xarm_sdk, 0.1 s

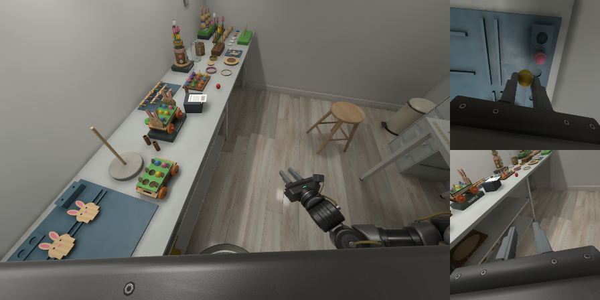R 441 -262 148, 91 25 -34, 27 -96 0, 30. L 86 759 108, 0 1 -100, 47 88 0, 26. Base. Camera 123 -3 750, 59 -2 -81, -3 -100 0
right.set_servo_cartesian([441.2, -261.9, 148.5, -179.5, -70.0, 14.9])
right.set_gripper_position(230)
left.set_servo_cartesian([86.4, 759.2, 108.0, 179.7, -0.2, 151.7])
left.set_gripper_position(198)
base.move(0.0, 0.0, 0.0)

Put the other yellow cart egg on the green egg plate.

right.set_servo_cartesian([441.8, -261.4, 148.5, -179.6, -70.0, 15.0])
left.set_servo_cartesian([134.9, 708.8, 111.8, 180.2, 0.0, 143.2])
left.set_gripper_position(113)
base.move(0.1, 0.0, 0.0)
